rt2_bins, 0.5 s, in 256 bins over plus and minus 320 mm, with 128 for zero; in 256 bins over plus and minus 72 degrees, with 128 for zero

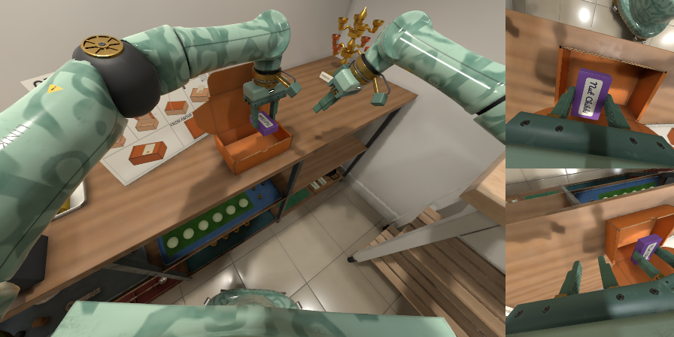R 657 -193 137, 19 43 -88, -62 75 24, 31. L 619 -17 111, 0 0 -100, -54 84 0, 52. Base. Head 2 54. Camera 192 2 445, 59 2 -81, 3 -100 0

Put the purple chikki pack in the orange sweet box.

0 128 128 128 128 128 128 183 128 128 98 128 128 128 146 128 128 128 128 128
